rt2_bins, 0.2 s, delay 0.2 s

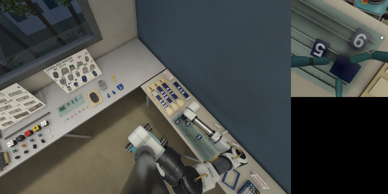R 428 -88 21, -2 -11 -99, 19 97 -11, 48, tips 0 -29 173, 28 14 173, -28 14 173. Base. Camera 20 30 1144, 26 25 -93, 69 -72 0

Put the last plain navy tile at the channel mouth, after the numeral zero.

0 119 160 122 128 128 128 207 128 128 128 128 128 128 128 128 128 128 128 128
